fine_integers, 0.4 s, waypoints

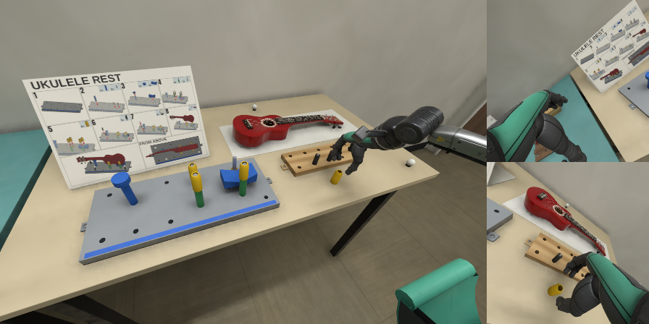R 433 -469 84, -1 1 -100, 99 -16 -1, 46, tips 15 16 125, 24 77 125, 6 78 126, -10 40 66, -22 39 59. L 448 418 325, 0 -1 -100, -100 0 0, 96, tips 15 12 123, 21 -106 124, 4 -106 125, -13 -107 122, -28 -104 102. Base. Head -20 36. Camera 139 -30 473, 68 -28 -68, -34 -94 4
43266,-46862,8390,-23811,-20281,69,4599,1456,1630,12452,2404,7689,12546,623,7768,12577,-964,4024,6599,-2172,3874,5945,44788,41849,32511,22164,-22190,52,9600,1505,1202,12308,2110,-10568,12423,397,-10621,12529,-1255,-10690,12154,-2813,-10440,10220,0,0,0,-3473,6271

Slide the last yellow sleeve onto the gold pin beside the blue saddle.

43232,-47288,7058,-23919,-20215,199,4637,1462,1639,12454,2402,7695,12544,621,7773,12573,-969,4028,6550,-2155,3876,5951,44796,41882,32516,22163,-22189,55,9600,1503,1198,12309,2111,-10565,12424,397,-10619,12530,-1257,-10691,12154,-2815,-10440,10221,5,1,-1,-3467,6272
